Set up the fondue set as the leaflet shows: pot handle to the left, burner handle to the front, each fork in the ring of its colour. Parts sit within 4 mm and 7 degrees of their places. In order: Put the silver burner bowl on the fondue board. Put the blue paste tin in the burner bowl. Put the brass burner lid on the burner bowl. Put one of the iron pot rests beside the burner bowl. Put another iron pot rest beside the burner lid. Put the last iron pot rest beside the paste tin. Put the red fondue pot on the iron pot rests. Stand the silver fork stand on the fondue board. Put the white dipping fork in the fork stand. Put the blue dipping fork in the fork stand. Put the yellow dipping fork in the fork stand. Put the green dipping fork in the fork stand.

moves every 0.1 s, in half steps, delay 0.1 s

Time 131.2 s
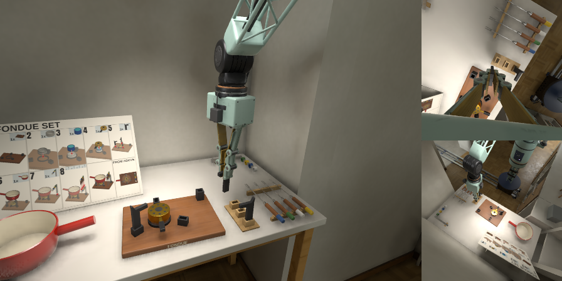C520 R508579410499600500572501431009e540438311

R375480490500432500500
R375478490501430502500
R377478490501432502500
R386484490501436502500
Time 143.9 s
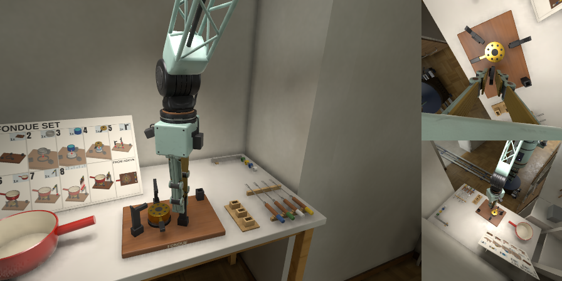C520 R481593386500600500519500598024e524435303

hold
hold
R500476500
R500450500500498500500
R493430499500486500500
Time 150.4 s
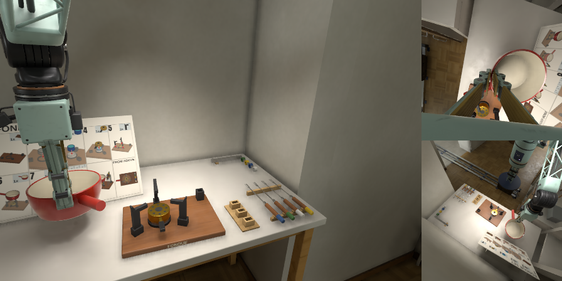C520 R416577367498600501459498591008e490446285

R521480520501534502500
R521478520502534499500
R522478521501534497500
R524480521501534497500
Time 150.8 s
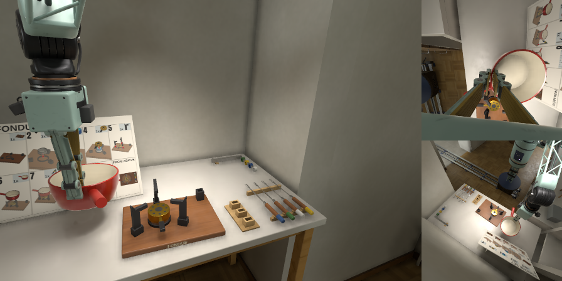C520 R421573371499600500485500599008e493446287

R524482521502534499500
R521480520503534501500
R520480518504534498500
R519480516506534498500
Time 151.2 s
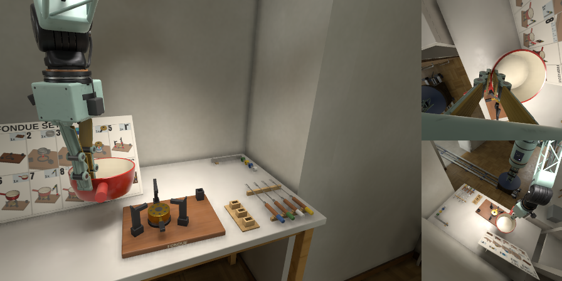C520 R426570375500600499513501599008e496446290

R518482518506534498500
R520480518506534498500
R520482518504534498500
R519480516506534498500
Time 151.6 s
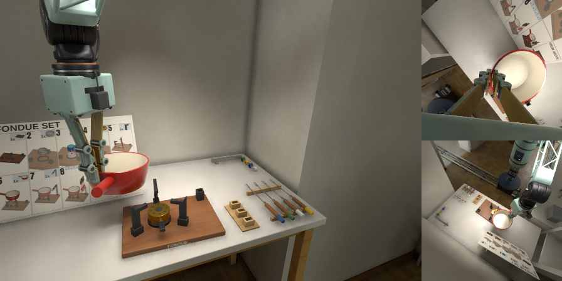C520 R430566379502600500542499591008e498444291

R518480518506534498500
R518482517505534496500
R519482516505534496500
R519484516505534496500
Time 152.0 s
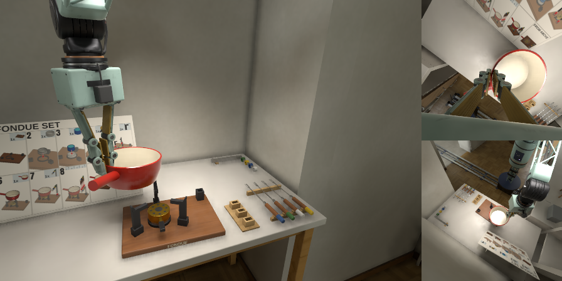C520 R434563383504600501565497576008e500444292

R520480518505534496500
R520482518505536496500
R520482518505536496500
R519482516505534496500
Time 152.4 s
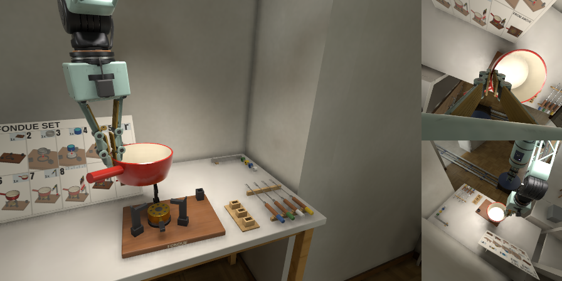C520 R438560386506600501582495557008e502445294

R517484515503534497500
R516488513503534497500
R514494514505534496500
R513496512505534496500
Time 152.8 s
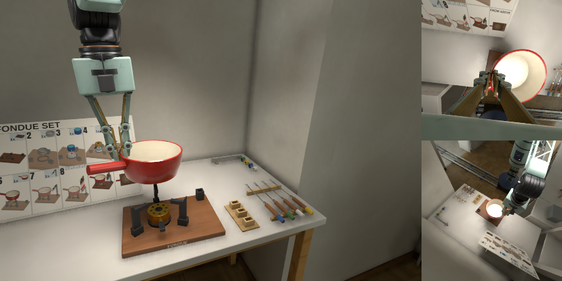C520 R442558389507600500594493533008e503446296

R512504508504534494500
R509508505502534495500
R506512504502534495500
R506516504502532495500
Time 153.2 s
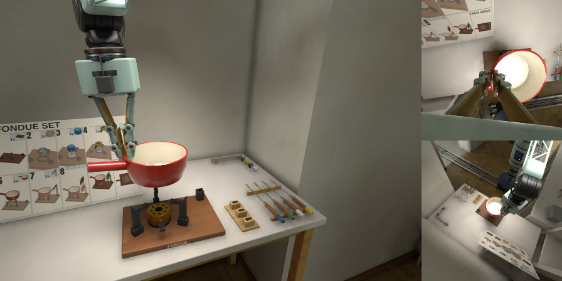C520 R444560391508600500599492505008e503451297

R503526501503524497500
R500532500502514495500
R499528498500506496500
R500522500500502496500
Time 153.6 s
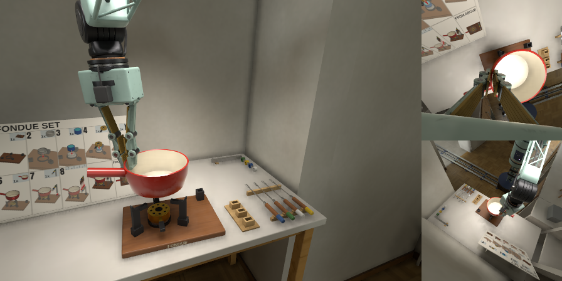C520 R445567392510600499599490489008e502455298

R502508499
R500500500
R501496497
R501496497498500496500
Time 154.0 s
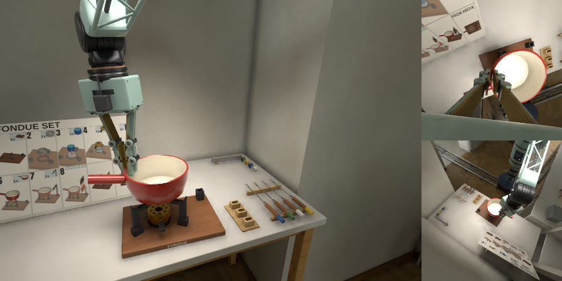C520 R445569392510600500599490489008e502456298

hold
R502496499498500496500
hold
R500496500498500496500
